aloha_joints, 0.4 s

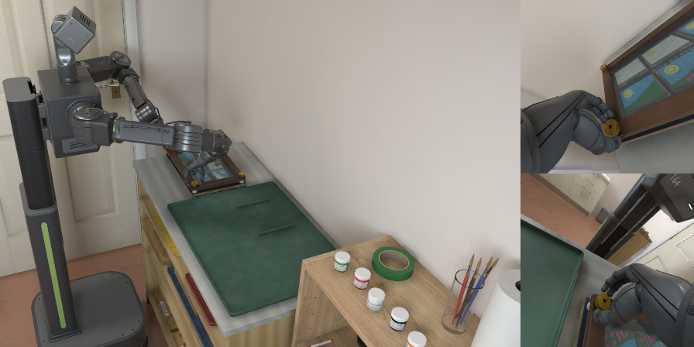R joints 89 32 -117 82 129 -78 -121, 440 -151 896, 0 0 -100, -92 38 0, 30, tips 13 18 104, 19 60 105, 5 61 105, -8 34 56, -18 33 50. L joints 82 46 -115 127 30 -81 112, 443 159 896, 0 0 -100, -96 -27 0, 30, tips 12 -18 104, 20 -61 105, 5 -61 105, -8 -34 55, -18 -33 50. Torso joints 768. Base. Camera -143 -1773 2000, 40 75 -52, 90 -44 6
[1.440, 0.798, -2.005, 2.211, 0.518, -1.412, 1.957, 0.38, 0.012, -0.018, 0.104, 0.020, -0.061, 0.105, 0.005, -0.061, 0.105, -0.008, -0.034, 0.055, -0.018, -0.033, 0.050, 1.547, 0.567, -2.048, 1.435, 2.245, -1.362, -2.113, 0.37, 0.013, 0.018, 0.104, 0.019, 0.060, 0.105, 0.005, 0.061, 0.105, -0.008, 0.034, 0.056, -0.018, 0.033, 0.050, 0.768, 0.000, 0.000, 0.000]

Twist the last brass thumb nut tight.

[1.485, 0.810, -2.061, 2.216, 0.503, -1.337, 1.920, 0.27, 0.012, -0.021, 0.104, 0.020, -0.056, 0.105, 0.005, -0.054, 0.105, -0.008, -0.034, 0.054, -0.018, -0.033, 0.050, 1.545, 0.587, -2.047, 1.446, 2.261, -1.325, -2.059, 0.26, 0.013, 0.021, 0.104, 0.019, 0.056, 0.105, 0.005, 0.056, 0.105, -0.008, 0.034, 0.055, -0.018, 0.033, 0.050, 0.769, 0.000, 0.000, 0.000]
